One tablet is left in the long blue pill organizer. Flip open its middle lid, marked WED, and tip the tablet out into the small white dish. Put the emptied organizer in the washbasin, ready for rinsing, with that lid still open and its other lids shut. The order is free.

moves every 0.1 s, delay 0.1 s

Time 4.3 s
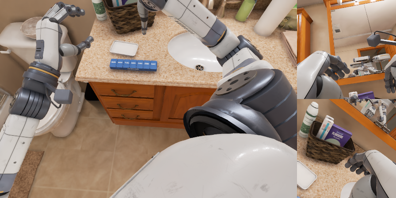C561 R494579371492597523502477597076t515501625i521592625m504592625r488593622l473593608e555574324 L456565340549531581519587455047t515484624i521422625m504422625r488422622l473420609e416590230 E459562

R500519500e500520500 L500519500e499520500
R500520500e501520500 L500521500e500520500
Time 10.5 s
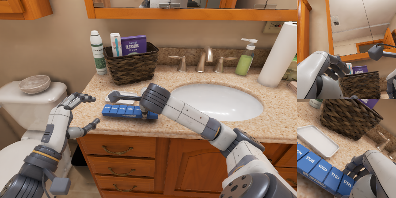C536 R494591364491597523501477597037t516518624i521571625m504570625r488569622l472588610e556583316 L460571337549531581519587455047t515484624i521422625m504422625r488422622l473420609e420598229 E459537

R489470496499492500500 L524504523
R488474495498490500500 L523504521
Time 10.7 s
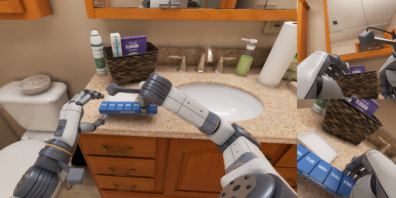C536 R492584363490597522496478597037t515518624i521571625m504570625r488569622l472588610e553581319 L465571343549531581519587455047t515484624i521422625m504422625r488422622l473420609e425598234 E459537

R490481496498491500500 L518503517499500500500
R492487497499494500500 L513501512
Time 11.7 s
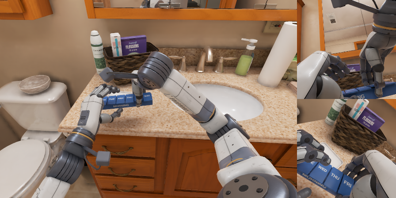C536 R488576361488597519485479597037t514518624i521571625m504570625r488569622l472588610e549578321 L472573351548531582520587455047t515484624i521422625m504422625r488422622l473420609e434599241 E459537

Rt502529492r500496499 L498493507
L499487506501499500500
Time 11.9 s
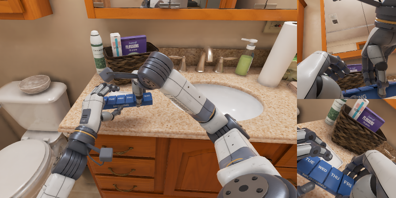C536 R488576361488597519485479597037t514518624i521571625m504570625r488569622l472588610e549578321 L471573354547530583521588457047t515484624i521422625m504422625r488422622l473420609e435598242 E459537

L500483507
L499482512
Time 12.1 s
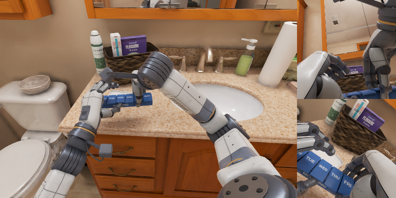C536 R488576361488597519485479597037t516518624i521571625m504570625r487569622l472588610e549578321 L471570355547529583521588457049t515486624i521422625m504422625r488422622l473420609e434597244 E459537

L498483517t500497500
Rt499528493 L497488520
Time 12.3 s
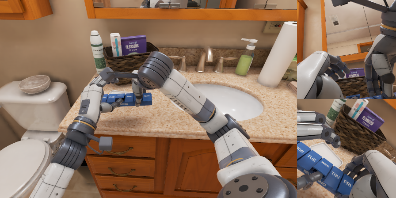C536 R488576361488597519485479597037t516519624i521572625m504570625r487569621l472588610e549578321 L471566358547529583521588457048t515485624i521422625m504422625r488422622l473420609e434593248 E459537

L497492521500500500500
L497496519
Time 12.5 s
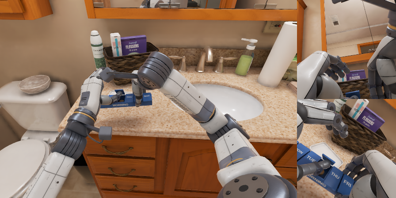C536 R488576361488597519485479597037t516518624i521571625m504570625r487569621l472588610e549578321 L470563362547529583521588457047t516484624i521422625m504422625r488422622l473420609e435589252 E459537

L497498514
L495499499
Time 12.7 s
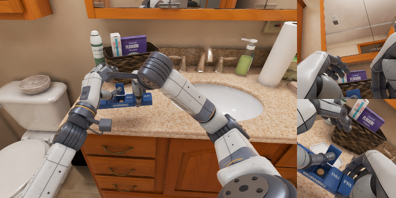C536 R488576361488597519485479597037t515518624i521571625m504570625r487569621l472588610e549578321 L470563366547529583521588457047t516484624i521422625m504422625r488422622l473420609e436587254 E459537

L491500484
L486501471
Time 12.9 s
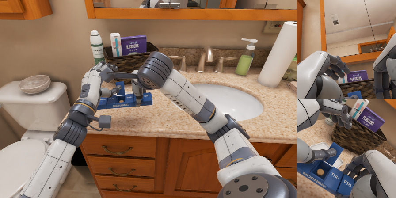C536 R487576361488597519485479597037t515518624i521571625m504570625r487569621l472588610e549578321 L469562365547529583521588457047t515484624i521422625m504422625r488422622l473420609e433589252 E459537

L483500464e469509471
L485500465
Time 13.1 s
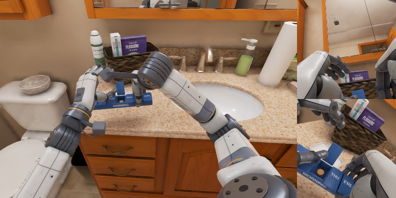C536 R488576361488597519485479597037t515518624i521571625m504570625r487569621l472588610e549578321 L465562358547529583521588457047t515484624i521422625m504422625r488422622l473420609e427591245 E459537

L488500472
L493501483
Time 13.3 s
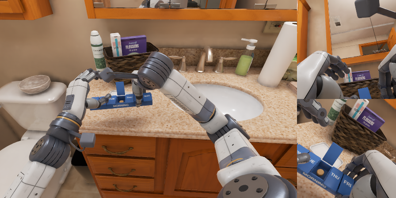C536 R488576361488597519485479597037t515518624i521571625m504570625r487569621l472588610e549578321 L462562351546529584521588457047t515484624i521422625m504422625r488422622l473420609e422592240 E459537

hold
hold
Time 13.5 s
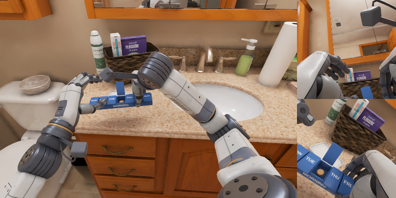C536 R488576361488597519485479597037t515518624i521571625m504570625r487569621l472588610e549578321 L461563348546529584521588457047t515484624i521422625m504422625r488422622l473420609e421592239 E459537

hold
R495500503496504500500e493493506 L492499493
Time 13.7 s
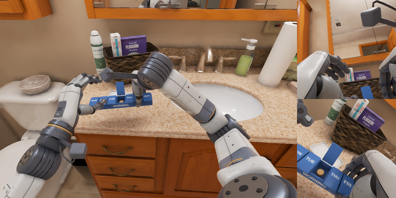C536 R488576361488597519485479597037t515518624i521571625m504570625r487569621l472588610e549578321 L461563348547529583521588457047t515484624i521422625m504422625r488422622l473420609e421592239 E459537

R490500506491509500500e484487512 L484499486
R486501509487513500500e476482515 L481500484
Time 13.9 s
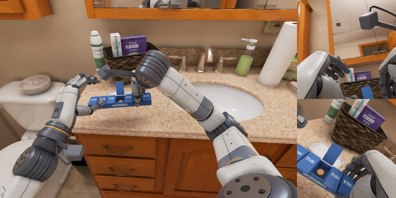C536 R485576362489599513491486599037t515518624i521571625m504570625r487569621l472588610e546575324 L457562345547529583521588457047t515484624i521422625m504422625r488422622l473420609e418592236 E459537

R485501510484515501500e473480514 L485501487
R484501511481517502500e477472514 L491500493
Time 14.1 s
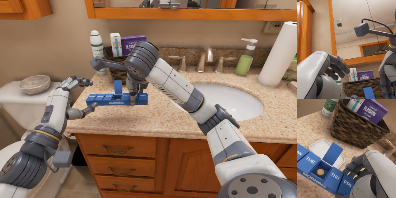C536 R482577364489599502503498600037t515518624i521571625m504570625r487569621l472588610e540571327 L454562342547529583521588457047t515484624i521422625m504422625r488422622l473420609e415592232 E459537

R484502510481517503500e481472511
R487503511481517505500e482476508
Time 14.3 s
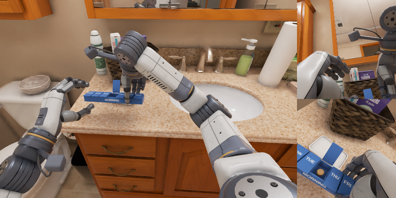C536 R479577366487599489515513598037t515518624i521571625m504570625r487569621l472588610e536565330 L453562342547529583521588457047t515484624i521422625m504422625r488422622l473420609e414591232 E459537

R486504510480517506500t499528492e481482505 L501500500
R487504509480517507500e481487503
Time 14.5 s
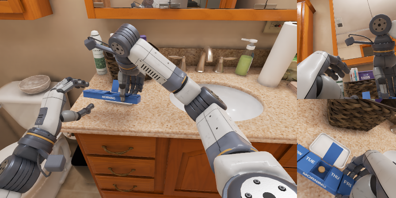C536 R475578367480595476527529592037t515518624i521571625m504570625r487569621l472588610e531560331 L453562342547529583521588457047t515484624i521422625m504422625r488422622l473420609e414591232 E459537

R487505508481516508500e484488502
R489506507482517510500e491488502
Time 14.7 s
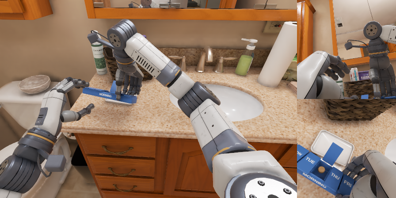C536 R472579369471589465535544583037t514518624i521571625m504570625r487569621l472588610e528558331 L453562342547529583521588457047t515484624i521422625m504422625r488422622l473420609e415592232 E459537

R490507505482517511500e497490501
R492507500483516512500e503494501
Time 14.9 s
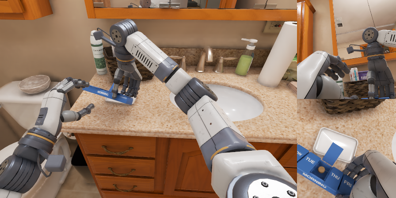C536 R470580369459581458541558571037t514518624i521571625m504570625r487569621l472588610e527555332 L453562342547529583521588457047t515484624i521422625m504422625r488422622l473420609e414591232 E459537

R493507496484516513500e509501500
R494508496484516513500e510507499
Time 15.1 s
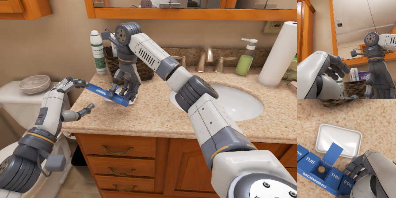C536 R467581368446571454542570558037t514518624i521571625m504570625r487569622l472588610e528556332 L453562342547529583521588457047t515484624i521422625m504422625r488422622l473420609e415592232 E459537

R492509499484516514500
R490509503485516515500
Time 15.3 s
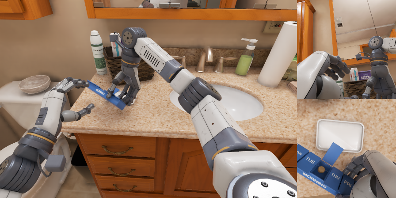C536 R465583368434559454541580543037t514518624i521571625m504570625r487569622l472588610e530558331 L453562342547529583521588457047t515484624i521422625m504422625r488422622l473420609e414591232 E459537

R489509505487516516500
R490510507488515516500
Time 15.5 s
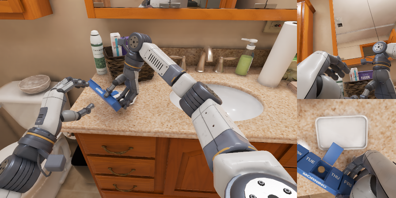C536 R462584369422545457535589530037t514518624i521571625m504570625r487569622l472588610e531561331 L453562342547529583521588457047t515484624i521422625m504422625r488422622l473420609e414591232 E459537

R491509509489514516500
R492507508491511513500
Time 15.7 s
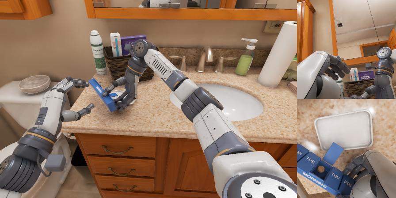C536 R460586372413532462526595519037t514518624i521571625m504570625r487569622l472588610e532565330 L453562342547529583521588457047t515484624i521422625m504422625r488422622l473420609e414591232 E459537

R494506506494508510500
R497503503497505505500
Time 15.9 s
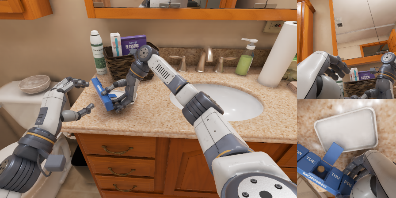C536 R458587373409523467520597513037t514518624i521571625m504570625r487569622l472588610e533567329 L453562342547529583521588457047t515484624i521422625m504422625r488422622l473420609e414591232 E459537

R500501501499502502500
hold
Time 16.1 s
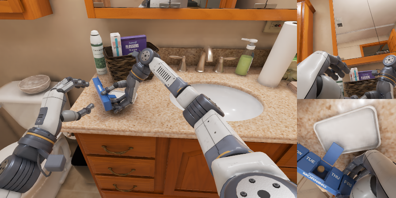C536 R458587373408521468518598511037t514518624i521571625m504570625r487569622l472588610e533567329 L453562342547529583521588457047t515484624i521422625m504422625r488422622l473420609e414591232 E459537

hold
R501500499498499505500
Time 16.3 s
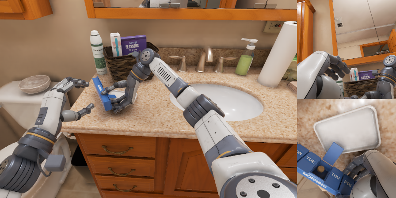C536 R458587373408521468518598511037t514518624i521571625m504570625r487569622l472588610e533568329 L453562342547529583521588457047t515484624i521422625m504422625r488422622l473420609e414591232 E459537

R503501499495499510500
R504501500494500511500
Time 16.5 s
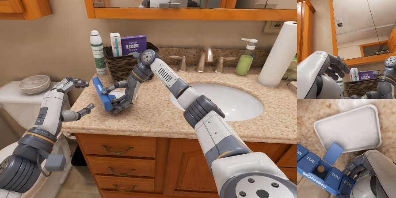C536 R459587373407513467511599508037t514518624i521571625m504570625r487569622l472588610e534569328 L453562342547529583521588457047t515484624i521422625m504422625r488422622l473420609e414591232 E459537

R503499501494500510500
R503498501495500509500
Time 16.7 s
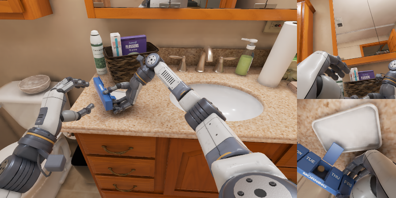C536 R459586373406504466503600503037t514518624i521571625m504570625r487569622l472588610e534570328 L453562342547529583521588457047t515484624i521422625m504422625r488422622l473420609e414591232 E459537

R502499501496501507500
R502500502497501506500
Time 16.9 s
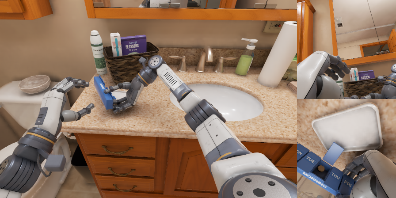C536 R460586374406498467498600500037t514518624i521571625m504570625r487569622l472588610e535571328 L453562342547529583521588457047t515484624i521422625m504422625r488422622l473420609e414591232 E459537

R502499502497500506500
R502499501497500506500t501528493
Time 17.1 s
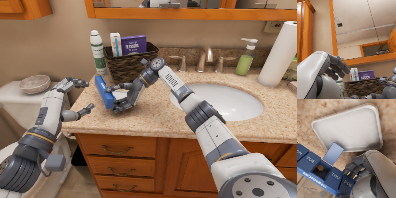C536 R460585374406493467493600498037t514518624i521571625m504570625r487569622l472588610e534572327 L453562342547529583521588457047t515484624i521422625m504422625r488422622l473420609e414591232 E459537

R502499501497500506500
R502499501497500506500
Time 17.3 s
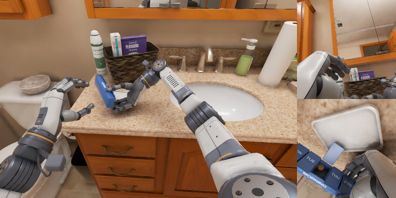C536 R461585374406488467489599496037t515518624i521571625m504570625r487569622l472588610e534572327 L453562342547529583521588457047t515484624i521422625m504422625r488422622l473420609e414591232 E459537

R502497501497501507500
R503497501497501506500
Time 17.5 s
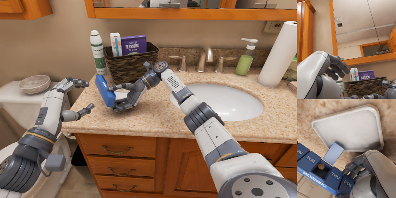C536 R461584374407483468484598493037t515518624i521571625m504570625r487569622l472588610e534573327 L453562342547529583521588457047t515484624i521422625m504422625r488422622l473420609e414591232 E459537

R503497501497500505500
R501498500498500504500
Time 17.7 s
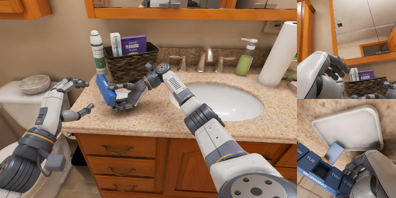C536 R462584375407478469480598491037t515518624i521571625m504570625r487569622l472588610e534574327 L453562342547529583521588457047t515484624i521422625m504422625r488422622l473420609e414591232 E459537

R500499500
hold
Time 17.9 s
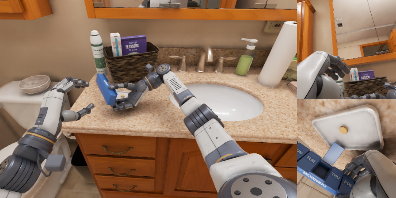C536 R462583375408476469478597491037t515518624i521571625m504570625r487569622l472588610e534574327 L453562342547529583521588457047t515484624i521422625m504422625r488422622l473420609e414591232 E459537

hold
R510494494504498497500
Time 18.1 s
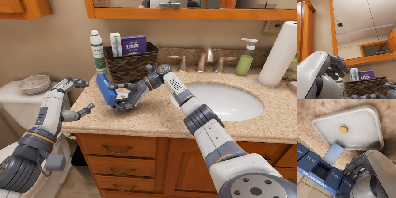C536 R462583375408476469478597491037t515518624i521571625m504570625r487569622l472588610e534574327 L453562342547529583521588457047t515484624i521422625m504422625r488422622l473420609e414591232 E459537

R522488488509496494500
R534483489513494491500
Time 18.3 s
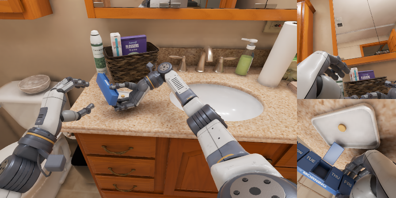C536 R467581372408483466483598496037t515518624i521571625m504570625r487569622l472588610e540574326 L453562342547529583521588457047t515484624i521422625m504422625r488422622l473420609e414591232 E459537

R541481493515493488500
R547480497518492487500
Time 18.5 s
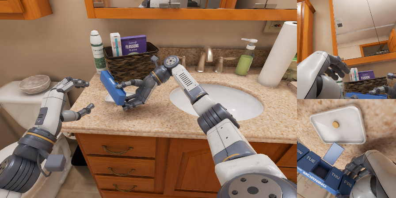C536 R475578370409495460492599507037t515518624i521571625m504570625r487569622l472588610e546571326 L453562342547529583521588457047t515484624i521422625m504422625r488422622l473420609e414591232 E459537

R551481501519491487500
R551484506519491486500
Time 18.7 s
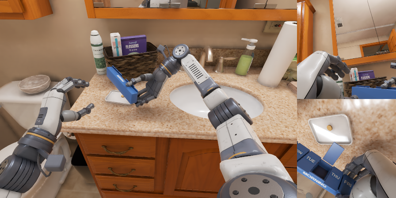C536 R487574370412511454501598521037t515518624i521571625m504570625r487569622l472588610e552565325 L453562342547529583521588457047t515484624i521422625m504422625r488422622l473420609e414591232 E459537

R551487510519491486500
R552491513519491486500
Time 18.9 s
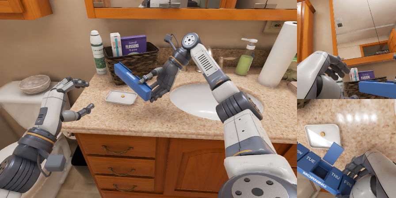C536 R498572372417527452510593535037t515518624i521571625m504570625r487569622l472588610e555560325 L453562342547529583521588457047t515484624i521422625m504422625r488422622l473420609e414591232 E459537

R551495515519492487500
R550498515519492487500
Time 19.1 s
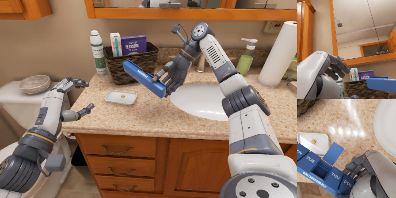C536 R510571375423542452516586548037t515518624i521571625m504570625r487569622l472588610e557557325 L453562342547529583521588457047t515484624i521422625m504422625r488422622l473420609e414591232 E459537

R550499515519491486500
R550500514519491486500
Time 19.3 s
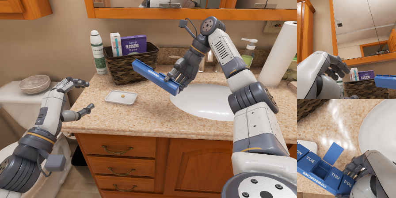C536 R521571378432557454522576561037t515518624i521571625m504570625r487569622l472588610e560554324 L453562342547529583521588457047t515484624i521422625m504422625r488422622l473420609e414591232 E459537

R549500514519492487500
R548501514519492487500
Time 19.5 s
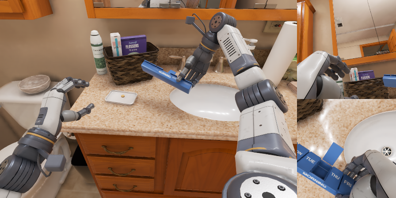C536 R532572381441569459525564573037t515518624i521571625m504570625r487569622l472588610e563552322 L453562342547529583521588457047t515484624i521422625m504422625r488422622l473420609e414591232 E459537

R548501513519492486500
R548501513519492486500
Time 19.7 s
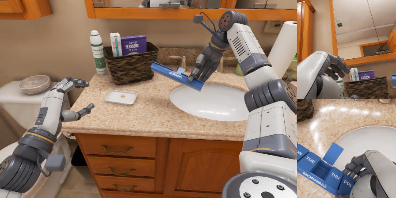C536 R543573384451580466526550582037t515518624i521571625m504570625r487569622l472588610e568551319 L453562342547529583521588457047t515484624i521422625m504422625r488422622l473420609e414591232 E459537

R549501513519492487500
R549502512518491487500
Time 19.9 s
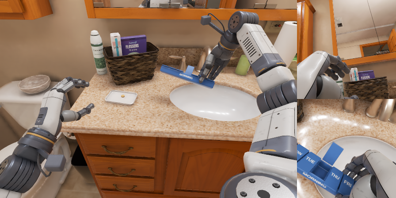C536 R555573387462589476525535590037t515518624i521571625m504570625r487569622l472588610e573548315 L453562342547529583521588457047t515484624i521422625m504422625r488422622l473420609e414591232 E459537

R548504512518492487500
R544511511518493488500e523479474
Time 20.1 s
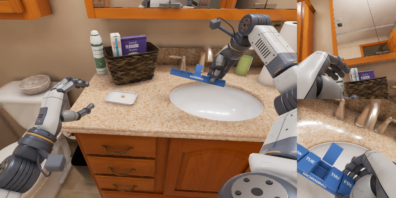C536 R566574390473595486522520595037t515518624i521571625m504570625r487569622l472588610e579543309 L453562342547529583521588457047t515484624i521422625m504422625r488422622l473420609e414591232 E459537

R541519510516493489500e517484477
R533531507512495492500e512491483
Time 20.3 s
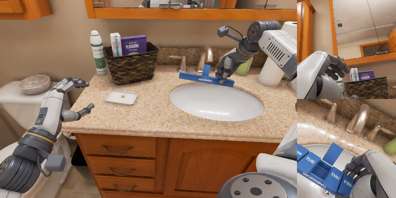C536 R575578393482598496518507598037t515518624i521571625m504570625r487569622l472588610e582540304 L453562342547529583521588457047t515484624i521422625m504422625r488422622l473420609e414591232 E459537

R524539504508497495500
R514543502
